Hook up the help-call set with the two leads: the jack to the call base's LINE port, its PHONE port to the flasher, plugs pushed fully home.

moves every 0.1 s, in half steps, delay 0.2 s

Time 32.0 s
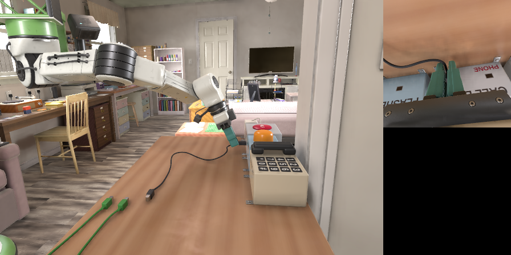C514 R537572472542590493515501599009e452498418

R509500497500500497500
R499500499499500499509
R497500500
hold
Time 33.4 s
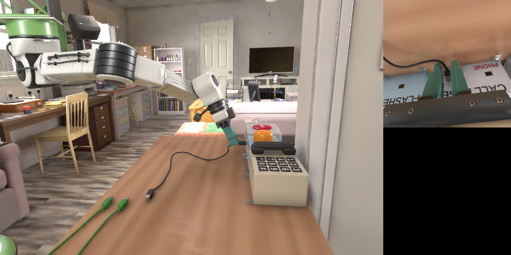C514 R537568471541591490520502598018e453493419

R450474435497538506500
R439490420497540506500e466480455
R436494417497538506500e463480455
R435496419497538506500e462482456
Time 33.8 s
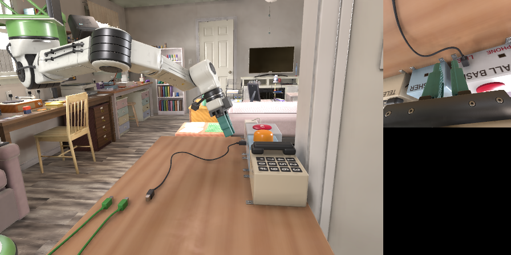C514 R529560461534591478544505590018e448487413

R435498419496538507500e462486459
R436496417496538507500e462484462
R436496417498538507500e460486463
R436496417498540507500e453482462
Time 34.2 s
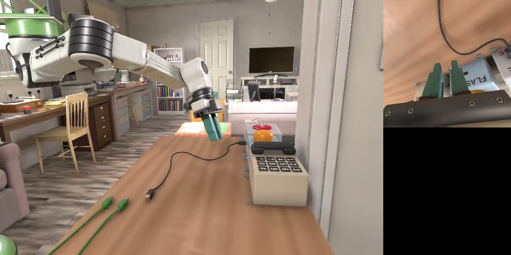C514 R515559443523592468566510574018e440484404

R436496417498540507500e452484463
R435496419500538508500e453488464
R435496419501538507500e450490464
R438496419500538506500e450492467
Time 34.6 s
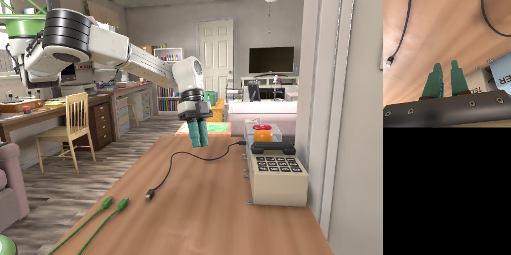C514 R501558426508592462584514552018e429481396

R438496419500538506500e450492470
R438494419501538507500e450490473
R436496420501538507500e449492474
R443500427501538507500e455496479
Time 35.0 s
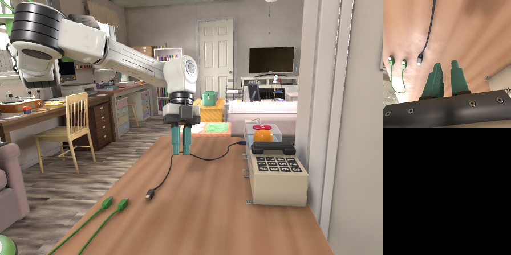C514 R488557408494593463595517527018e418479389

R451504439503538506500e465500483
R467510459503536506500
R484514480503532506500
R496514493501524504500
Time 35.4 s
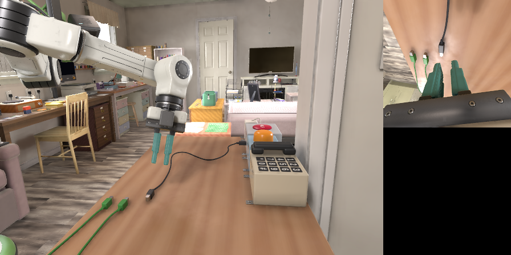C514 R476558394479593468598522500018e411479385

R499510499501514501500
R500504500500506500500
hold
hold
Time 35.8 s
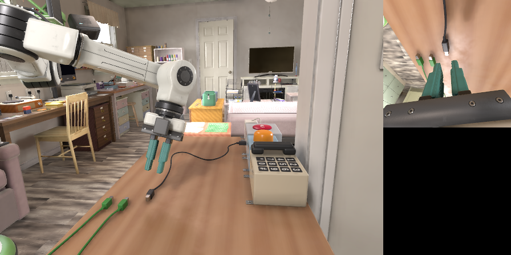C514 R475560392473592473596524486018e412481385

hold
R499502501503500503500
R499508501507502504500
R498514504514504506500
R497520506521506508500
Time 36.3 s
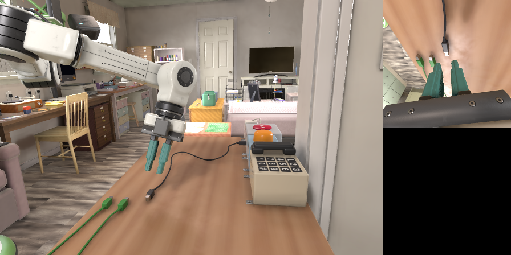C514 R475561392471592474596525485018e413482385

R498526507525508509500
R498530507528510512500
R498530507528510512500
R497530506525510512500
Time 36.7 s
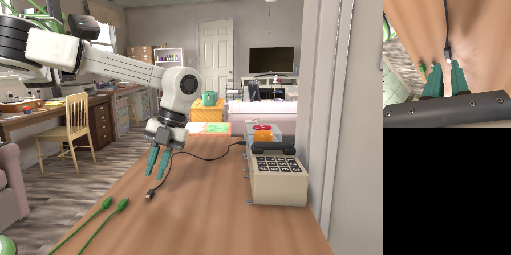C514 R475566394463593493592535485018e414489385

R497526506519508509500
R498524504514506506500e510518505
R499520501e506510503
R500518500
